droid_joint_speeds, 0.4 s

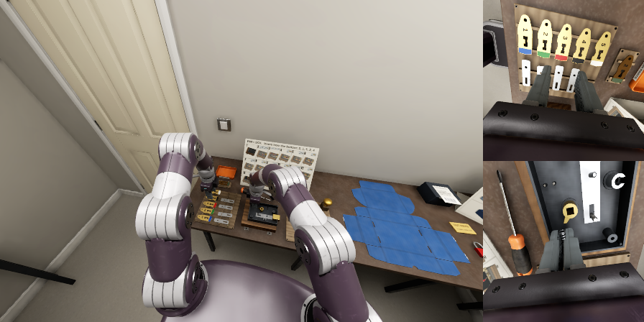R joints -29 56 20 67 0 36 -61, 483 47 960, 0 0 -100, -100 -1 0, 9. L joints 13 33 28 89 0 30 -102, 459 278 1031, 0 0 -100, 100 2 0, 38. Torso joints 869. Base. Camera 24 20 1748, 69 15 -70, 22 -98 0

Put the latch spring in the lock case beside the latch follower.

[0.00, 0.01, 0.00, 0.00, 0.00, -0.01, 0.01, 1.00, 0.00, 0.00, 0.00, 0.00, 0.00, 0.00, 0.00, 0.59, 0.000, 0.000, 0.000, 0.000]
